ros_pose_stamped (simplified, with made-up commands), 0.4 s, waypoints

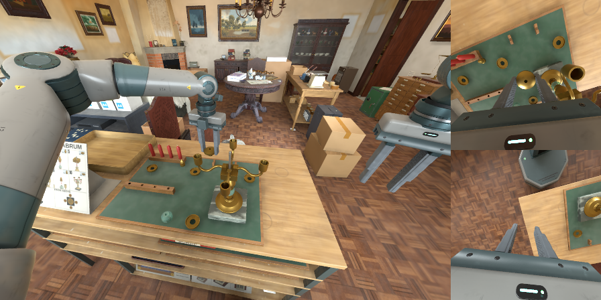R 417 -378 1148, 0 0 -100, 49 87 0, 46. L 643 88 1063, 1 0 -100, -31 -95 0, 50. Base. Camera 142 2 1444, 80 3 -60, 4 -100 0
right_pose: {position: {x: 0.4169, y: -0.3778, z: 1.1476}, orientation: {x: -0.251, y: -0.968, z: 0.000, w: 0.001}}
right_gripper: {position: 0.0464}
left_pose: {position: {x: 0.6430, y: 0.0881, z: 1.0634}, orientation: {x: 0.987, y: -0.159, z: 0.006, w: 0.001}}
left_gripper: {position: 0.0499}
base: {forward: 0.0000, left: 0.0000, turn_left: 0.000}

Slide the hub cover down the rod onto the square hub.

right_pose: {position: {x: 0.4170, y: -0.3780, z: 1.1475}, orientation: {x: -0.251, y: -0.968, z: 0.001, w: 0.001}}
left_pose: {position: {x: 0.5917, y: 0.0834, z: 1.1549}, orientation: {x: 0.964, y: -0.264, z: 0.006, w: 0.002}}
left_gripper: {position: 0.0400}
base: {forward: 0.0001, left: -0.0002, turn_left: 0.000}
